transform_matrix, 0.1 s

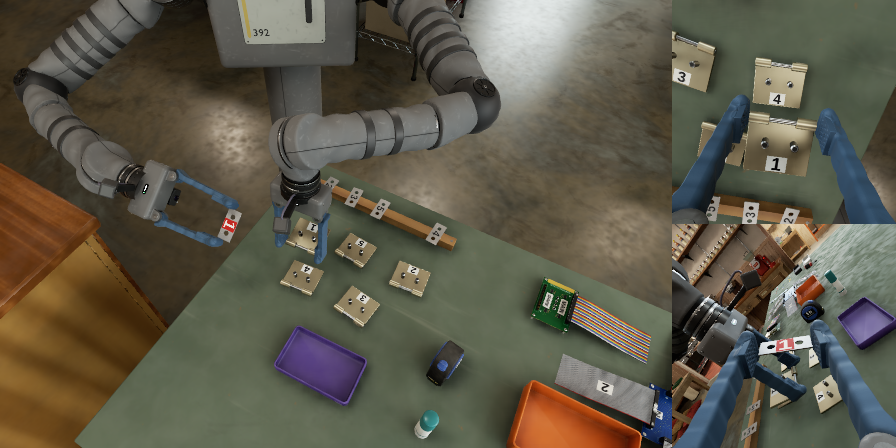R 562 -100 206, 47 88 -6, 72 -42 -56, 54. L 546 31 98, 11 -7 -99, -46 -89 1, 69. Camera 1015 89 826, -58 1 -81, 3 100 0
right matrix: 0.517 0.718 0.466 0.562 -0.216 -0.417 0.883 -0.100 0.828 -0.557 -0.061 0.206; gripper: 0.054
left matrix: 0.883 -0.457 0.106 0.546 -0.452 -0.889 -0.068 0.031 0.125 0.012 -0.992 0.098; gripper: 0.069

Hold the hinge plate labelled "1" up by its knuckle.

right matrix: 0.414 0.759 0.502 0.561 -0.192 -0.467 0.863 -0.100 0.890 -0.453 -0.047 0.206; gripper: 0.048
left matrix: 0.955 -0.271 0.124 0.566 -0.271 -0.962 -0.019 0.033 0.125 -0.015 -0.992 0.107; gripper: 0.054
